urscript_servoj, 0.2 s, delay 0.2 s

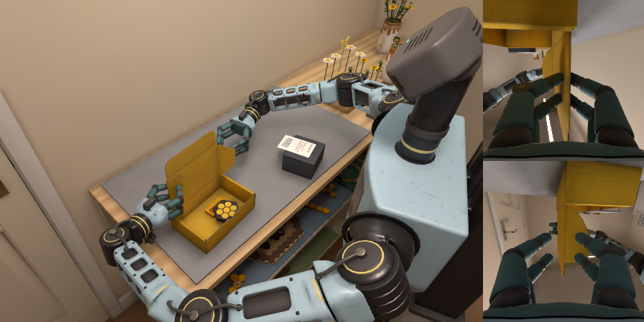R joints 55 57 -71 77 -20 64 -14, 525 -167 145, 10 98 -18, -100 9 -3, 33, tips 19 -25 131, 19 25 132, -19 26 131, -19 -25 131. L joints 61 33 -71 56 -28 69 -10, 568 61 146, -4 -98 -17, 100 -4 3, 0, tips 18 10 128, 19 -6 127, -19 -8 128, -19 9 129. Torso joints 677. Base. Camera 148 548 846, 30 -66 -69, -91 -42 0
servoj([0.9571, 0.9928, -1.2449, 1.3396, -0.3500, 1.1126, -0.2370]) # right
rq_move(179) # right
set_thumb([0.019, -0.025, 0.131]) # right
set_index([0.019, 0.025, 0.132]) # right
set_middle([-0.019, 0.026, 0.131]) # right
set_ring([-0.019, -0.025, 0.131]) # right
servoj([1.0629, 0.5753, -1.2359, 0.9857, -0.4876, 1.2092, -0.1754]) # left
rq_move(255) # left
set_thumb([0.018, 0.010, 0.128]) # left
set_index([0.019, -0.006, 0.127]) # left
set_middle([-0.019, -0.008, 0.128]) # left
set_ring([-0.019, 0.009, 0.129]) # left
set_torso([0.677])
set_base([0.000, 0.000, 0.0000])

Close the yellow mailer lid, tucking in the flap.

servoj([0.9285, 1.0403, -1.2364, 1.4103, -0.3355, 1.0732, -0.2450]) # right
set_index([0.019, 0.025, 0.131]) # right
set_middle([-0.019, 0.025, 0.131]) # right
set_ring([-0.019, -0.025, 0.132]) # right
servoj([1.0630, 0.5768, -1.2366, 0.9895, -0.4893, 1.2032, -0.1738]) # left
set_thumb([0.019, -0.013, 0.115]) # left
set_index([0.019, 0.027, 0.098]) # left
set_middle([-0.019, 0.026, 0.103]) # left
set_ring([-0.019, -0.025, 0.103]) # left
set_base([0.000, 0.000, 0.0002])
